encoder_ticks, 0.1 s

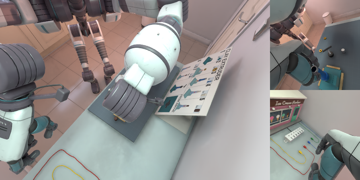R joints 159 38 -105 93 -102 97 -87, 834 -214 260, 0 0 -100, 73 -69 0, 18, tips 24 32 134, 26 85 135, 8 54 93. L joints 150 21 -108 74 137 -115 -139, 733 81 173, 1 -2 -100, 98 -22 1, 16, tips 23 -40 153, 34 -76 154, 9 -76 154. Torso joints 274. Camera 958 1 689, -42 22 -88, 36 93 6
3853,2482,849,3109,887,3147,1053,18,24,32,134,26,85,135,8,54,93,3751,2288,819,2892,3609,735,468,16,23,-40,153,34,-76,154,9,-76,154,274

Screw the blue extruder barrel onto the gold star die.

3853,2483,849,3109,887,3146,1053,18,24,31,134,25,85,135,8,54,93,3821,2240,722,2934,3545,730,185,1,22,-56,149,32,-69,152,8,-69,151,274
